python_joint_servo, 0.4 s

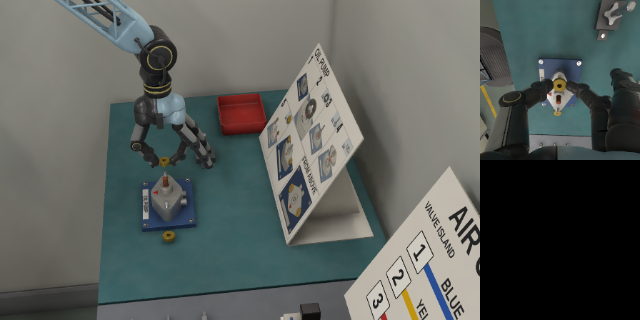R joints -1 34 4 104 -3 42 17, 710 52 101, -1 0 -100, 99 -17 -1, 21, tips 0 -24 175, 30 99 175, 0 20 178, -30 99 175. Torso joints 487. Camera 537 -1343 1091, 20 79 -58, 96 -27 -3
arm.servo_j([-0.024, 0.600, 0.072, 1.819, -0.061, 0.734, 0.297])
arm.gripper.move(0.021)
arm.move_thumb(0.000, -0.024, 0.175)
arm.move_index(0.030, 0.099, 0.175)
arm.move_middle(0.000, 0.020, 0.178)
arm.move_ring(-0.030, 0.099, 0.175)
torso.move(0.487)

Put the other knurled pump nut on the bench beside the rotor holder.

arm.servo_j([-0.118, 0.627, 0.011, 1.782, -0.012, 0.746, 0.538])
arm.gripper.move(0.006)
arm.move_thumb(0.000, -0.013, 0.172)
arm.move_middle(0.000, 0.003, 0.171)
